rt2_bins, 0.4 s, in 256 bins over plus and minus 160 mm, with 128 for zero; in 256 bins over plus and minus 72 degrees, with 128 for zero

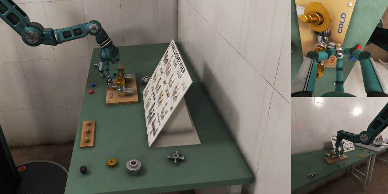R 567 47 937, -12 3 -99, -96 25 12, 27, tips 0 -22 153, 18 11 153, -19 11 152. Base. Camera 696 -1232 1544, 3 86 -50, 100 -6 -5

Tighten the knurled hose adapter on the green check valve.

0 128 128 128 128 128 126 230 128 126 127 123 126 128 133 125 128 128 128 128
